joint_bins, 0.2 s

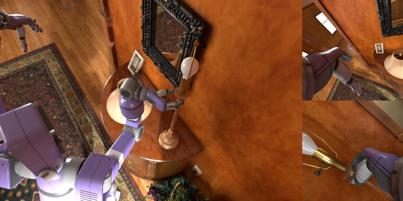R joints 70 12 -2 111 -88 -98 100, 377 -452 527, 47 -88 0, -88 -47 0, 26, tips 7 24 124, 22 65 125, 6 66 125, -10 43 56. L joints 146 25 -68 52 80 -115 27, 448 192 635, 0 0 -100, -100 0 0, 96, tips 15 12 123, 21 -106 124, 4 -106 125, -13 -107 122. Torso joints 526. Camera -82 -401 1246, 50 8 -87, 20 -98 3

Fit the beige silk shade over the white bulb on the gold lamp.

128 128 128 129 128 128 127 30 128 128 128 128 128 128 128 128 128 128 128 128 128 128 128 128 128 128 128 255 128 128 128 128 128 128 128 128 128 128 128 128 128
